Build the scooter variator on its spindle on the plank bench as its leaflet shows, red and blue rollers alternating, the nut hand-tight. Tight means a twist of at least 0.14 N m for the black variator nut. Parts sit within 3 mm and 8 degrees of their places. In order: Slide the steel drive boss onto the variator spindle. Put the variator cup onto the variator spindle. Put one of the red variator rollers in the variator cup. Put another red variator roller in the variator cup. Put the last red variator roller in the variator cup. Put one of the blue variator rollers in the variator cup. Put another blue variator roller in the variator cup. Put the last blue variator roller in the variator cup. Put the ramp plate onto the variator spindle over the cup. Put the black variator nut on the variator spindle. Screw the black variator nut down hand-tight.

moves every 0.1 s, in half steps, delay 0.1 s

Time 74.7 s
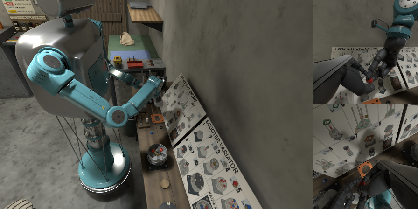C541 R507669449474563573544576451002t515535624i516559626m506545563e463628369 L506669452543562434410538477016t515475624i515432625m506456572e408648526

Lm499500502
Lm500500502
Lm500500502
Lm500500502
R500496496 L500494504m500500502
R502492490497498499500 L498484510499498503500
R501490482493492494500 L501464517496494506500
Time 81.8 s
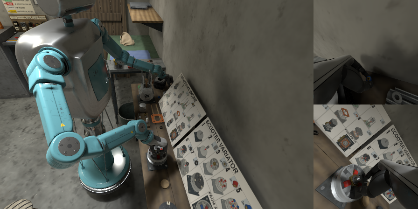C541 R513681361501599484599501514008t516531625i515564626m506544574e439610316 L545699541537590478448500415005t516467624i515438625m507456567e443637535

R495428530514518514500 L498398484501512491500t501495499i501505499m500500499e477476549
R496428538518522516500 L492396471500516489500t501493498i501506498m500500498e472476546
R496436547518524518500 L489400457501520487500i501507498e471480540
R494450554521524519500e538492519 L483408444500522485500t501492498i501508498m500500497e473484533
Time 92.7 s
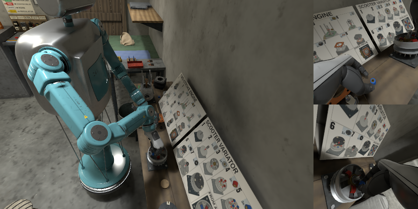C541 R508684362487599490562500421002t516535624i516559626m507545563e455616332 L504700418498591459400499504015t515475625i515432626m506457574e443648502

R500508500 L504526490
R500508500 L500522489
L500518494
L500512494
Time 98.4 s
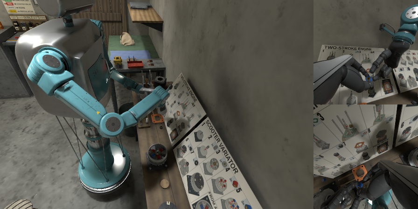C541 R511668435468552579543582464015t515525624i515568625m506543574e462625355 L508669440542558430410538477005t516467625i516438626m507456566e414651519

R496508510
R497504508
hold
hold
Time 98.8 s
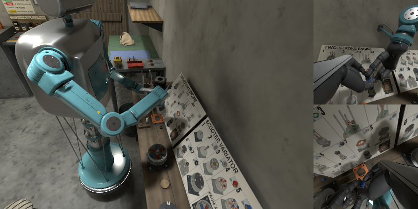C541 R510669437468552579543582463015t515525624i515568625m506543574e462625356 L508669440542558430410538477005t516467625i516438626m507456566e414651519

hold
Rt500505500i500496500
R500502500
Rt500505500
R500500500t499504500i500496500
Rt499504500i500496500
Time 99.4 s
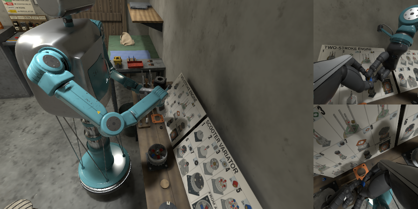C541 R510669437468552579543582463008t515531624i515564625m506543574e462625356 L508669440542558430410538477005t516467625i516438626m507456566e414651519

Rt499504500i500496500
R500500500t500504500i500496500
Rt500504500i500501500
Rt500501500i500499500
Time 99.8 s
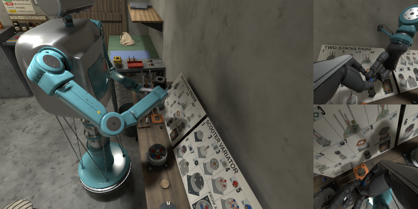C541 R510669437468552579543582463003t515534625i515561626m506543574e462625356 L508669440542558430410538477005t516467625i516438626m507456566e414651519

Rt501504499i501495499m500500499
Rt501507497i501490497m500500497
Rt501510496i502488496
Rt501509497m500500497
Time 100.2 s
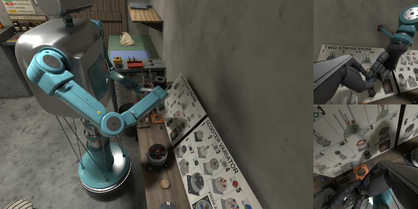C541 R510669437468552579543582463001t515535624i516560625m506543572e462625356 L508669440542558430410538477005t516467625i516438626m507456566e414651519

Rt501510497m500500497
Rm500500497
Rm500500497
Rm500500497
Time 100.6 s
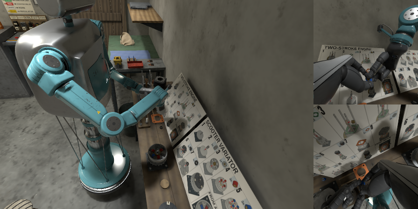C541 R510669437468552579543582463001t515535624i516559625m506544569e462625356 L508669440542558430410538477005t516467625i516438626m507456566e414651519

Lt501497499m500500501
Rm500500497 Lt500499500i500502500
Lt500501500i500499500m500500499
Rm500500497 Lt500501500i500498500m500500499
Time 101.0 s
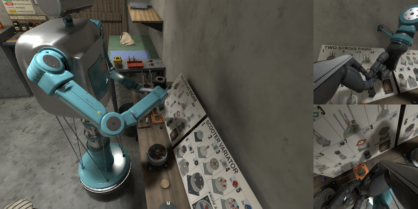C541 R510669437468552579543582463001t515535624i516559625m506544566e462625356 L508669440542558430410538477006t516468625i516438626m507456566e414651519

Lt500502500i500498500
Lt500503500i500497500
Rm500501498 Lt500506500i500495500m500500502
Lm500499503
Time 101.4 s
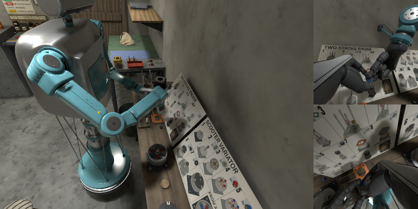C541 R510669437468552579543582463001t515535624i516559625m507544564e462625356 L508669440542558430410538477011t516471625i516434626m507456566e414651519

Li499497499m500500504
Lm500499504
Lt499501500m500500502
Lm500500502
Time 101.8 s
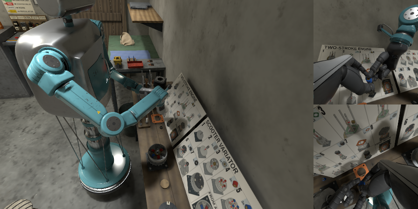C541 R510669437468552579543582463002t515535624i516559625m507545562e462625356 L508669440542558430410538477016t515475625i515431625m507456571e414651519

Lm499500502
hold
Lm500500502
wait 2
R501498493499498498500 L498496505m500500501
R504494483498496496500 L499488513
R506492467497492493500 L509472527505502502500m500501501
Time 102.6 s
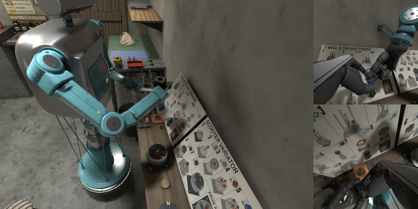C541 R510669436467553579544582464002t515535624i516559625m507545562e462625355 L508669441542558430410538477016t515475625i515431625m507456573e414651520

R504492453495488487500 L520458537510504504500
R501496441492482482500 L532450545519508505500
R499498435488476477500 L540448548525510507500
R500498437487474475500 L539450551531512511500
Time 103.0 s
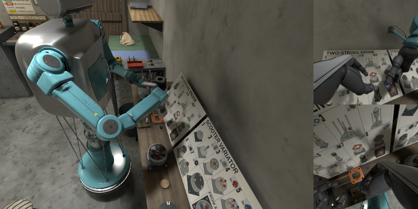C541 R511668423465561571559573466002t515535624i516559625m507545562e459623347 L514659450537567436408537486016t515475625i515431625m507457574e429642535

R501496441487474475500e487478453 L533458553533516512500
R499496446486474476500 L528466558534518514500
R500496448485474474500 L523474560532520515500
R499496451487476473500 L518480564530522514500
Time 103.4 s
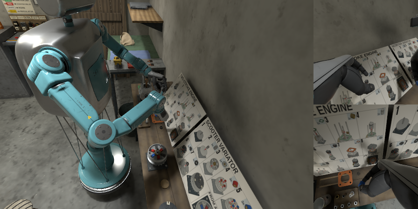C541 R511667411466574557577557472002t515535624i516559625m507545562e456619338 L519652463523584450404529505016t515475625i515431625m507457574e444625549

R500496452487476475500 L515488567530524514500
R498500453487476475500 L511496569528526514500
R500502452486476476500 L510504570524528516500
R500506452485476474500 L506512571521530513500
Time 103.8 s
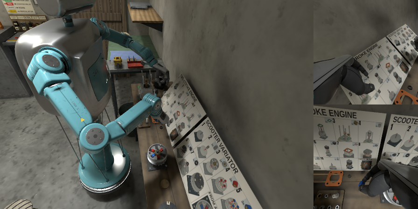C541 R511668401472585544590539482002t515535624i516559625m507545562e452617330 L521652477506594465405516528016t515475625i515431625m507457574e449608558

R499508451485476474500 L503522570520534511500
R497514447486476476500 L500534567517536510500
R500518444486476476500 L498542564515536509500
R500524442486476476500 L495552561512536508500
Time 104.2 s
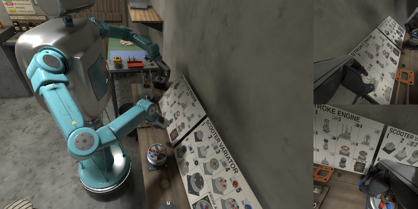C541 R511670391481593532597523494002t515535624i516559625m507545562e445614323 L521657491494597476413506548016t515475625i515431625m507457574e449602560

R499528440486478476500 L494560554509538505500
R498528444489482479500 L494568548508540503500
R499526451490484482500 L494574544506540500500
R500526459492488486500 L496582536506540498500
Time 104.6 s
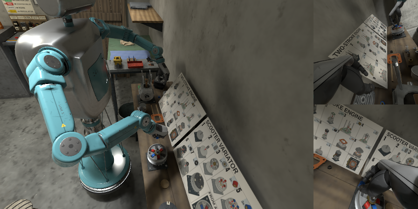C541 R512676377493598520600505509002t515535624i516559625m507545562e437613317 L520672503485598486431500573016t515475625i515431625m507457574e450606558

R500526468494490490500 L497588529503536497500
R498524479495494493500 L499590524503530497500e521540463
R499522487 L500590520503522497500
R500518494 L499572513501514497500
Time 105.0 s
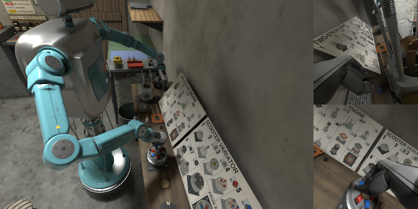C541 R512681372498599517599500513002t515535624i516559625m507545562e435613316 L519688508484598491447500585016t515475625i515431625m507457574e454615550

R500512500 L499550507501508497500
R500506500e504496500 L502524504
L501508502
hold
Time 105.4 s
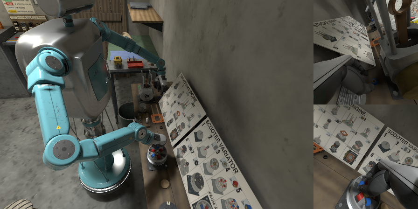C541 R512683372498599517599500513002t515535624i516559625m507545562e435613316 L519697510485598492452500587016t515475625i515431625m507457574e455618547

hold
hold
R500504500500498500500 L499508498
R500506500500496500500 L500516496
R501508502500496500500 L499524492
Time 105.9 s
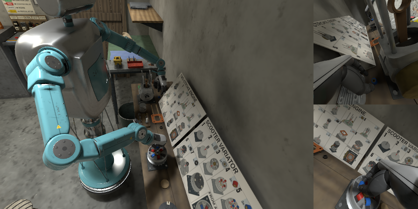C541 R512683372497599517599500514002t515535624i516559625m507545562e435613316 L519698510485599492452500587016t515475625i515431625m507457574e455619546

R501510502 L497528493501500502500
R500510500 L495528493
R500506500 L497524497500500500500
R500502500 L499518498
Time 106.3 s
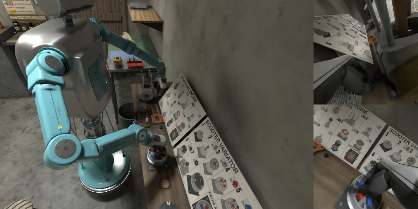C541 R512685372497599517599500515002t515535624i516559625m507545562e435614317 L518703508484598492452499587016t515475625i515431625m507457574e456622543

L500514500
hold
R500500500 L499502498
Lt500499499
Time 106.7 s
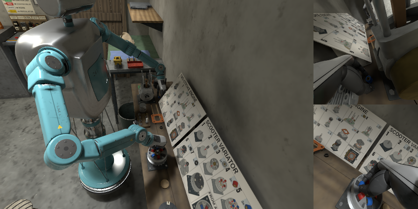C541 R512685372497599517599500515002t515535624i516559625m507545562e435614317 L518706508485598492452500587016t515475625i515431625m507457574e456623541

hold
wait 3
Rt501505499i501495499 Lt500497500i500504500
Rt500501500i500499500
Rt500499500i500501500 Lt500497500i500504500
